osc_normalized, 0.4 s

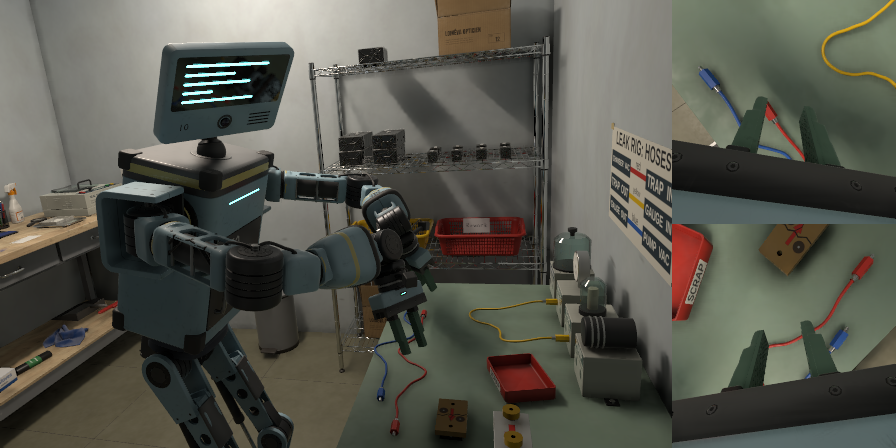R 562 -190 953, 31 -26 -91, -62 -79 1, 35. L 555 147 951, 32 32 -89, 69 -72 -2, 35. Base. Camera 710 -1132 1473, -28 92 -26, 96 27 -9

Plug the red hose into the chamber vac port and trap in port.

[-0.023, -0.138, -0.040, 0.000, -0.001, -0.179, 0.36, -0.011, 0.003, -0.034, 0.017, -0.008, 0.203, 0.36, -0.002, -0.001, 0.000]
